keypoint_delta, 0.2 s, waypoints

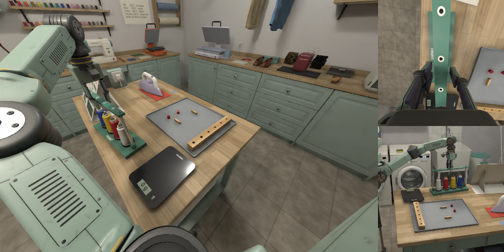R -374 265 481, 0 100 0, 63 0 78, 40. Base. Head -24 40. Camera 1354, 0 64 77, 100 0 0

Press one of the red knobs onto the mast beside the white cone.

R501467501500500500500500500 B500500500 E501500
